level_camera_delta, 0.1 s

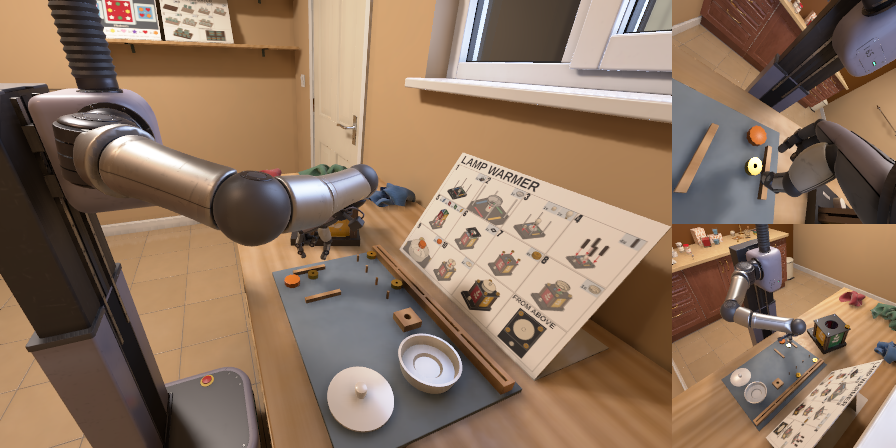R -43 386 582, 0 100 0, -100 0 10, 20, tips 13 17 105, 13 62 105, 5 37 63, -8 34 55. Base. Camera 458, 1 47 88, 100 -2 0

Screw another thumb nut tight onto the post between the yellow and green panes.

R499506498500497500501t500500500i499501500m500499500r500500500 B500500500
